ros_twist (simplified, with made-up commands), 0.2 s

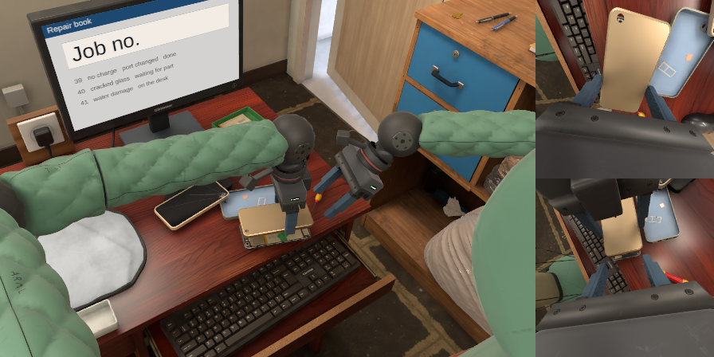R 590 -276 77, 19 61 -77, 95 -31 0, 61. L 617 -193 56, 0 -2 -100, 95 -32 0, 76. Base. Camera 95 211 824, 58 -40 -71, -53 -85 4

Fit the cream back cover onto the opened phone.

right_twist: {linear: {x: 0.000, y: 0.003, z: 0.001}, angular: {x: 0.00, y: 0.00, z: 0.00}}
right_gripper: {position: 0.061}
left_twist: {linear: {x: -0.007, y: -0.001, z: -0.081}, angular: {x: 0.02, y: -0.02, z: 0.06}}
left_gripper: {position: 0.074}
cmd_vel: {linear: {x: 0.000, y: 0.000}, angular: {z: 0.00}}
